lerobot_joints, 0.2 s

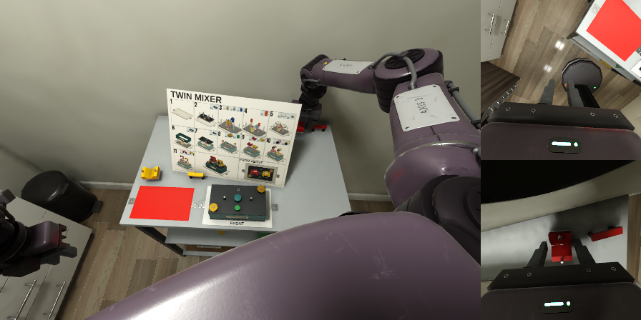R joints 83 47 -122 49 -53 15 136, 566 -498 35, 9 -6 -99, -57 -82 0, 54. L joints 117 77 -123 131 -81 0 -37, 342 301 192, 0 0 -100, 1 -100 0, 24. Torso joints 841. Base. Head -24 57. Camera 120 -29 689, 50 -22 -84, -40 -92 0
{"right_j1.pos": 82.9, "right_j2.pos": 46.6, "right_j3.pos": -121.9, "right_j4.pos": 48.7, "right_j5.pos": -52.7, "right_j6.pos": 15.1, "right_j7.pos": 135.7, "right_grip.pos": 49, "left_j1.pos": 117.4, "left_j2.pos": 76.6, "left_j3.pos": -123.4, "left_j4.pos": 131.4, "left_j5.pos": -81.1, "left_j6.pos": 0.2, "left_j7.pos": -36.5, "left_grip.pos": 22, "t1.pos": 841.1, "forward.pos": 0.0, "left.pos": 0.0, "turn_left.pos": 0.0, "pan.pos": -23.8, "tilt.pos": 56.9}

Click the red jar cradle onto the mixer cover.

{"right_j1.pos": 81.9, "right_j2.pos": 46.2, "right_j3.pos": -121.6, "right_j4.pos": 48.0, "right_j5.pos": -52.0, "right_j6.pos": 15.1, "right_j7.pos": 135.7, "right_grip.pos": 49, "left_j1.pos": 117.4, "left_j2.pos": 76.6, "left_j3.pos": -123.4, "left_j4.pos": 131.4, "left_j5.pos": -81.1, "left_j6.pos": 0.1, "left_j7.pos": -36.5, "left_grip.pos": 22, "t1.pos": 841.1, "forward.pos": 0.0, "left.pos": 0.0, "turn_left.pos": 0.0, "pan.pos": -23.8, "tilt.pos": 56.9}
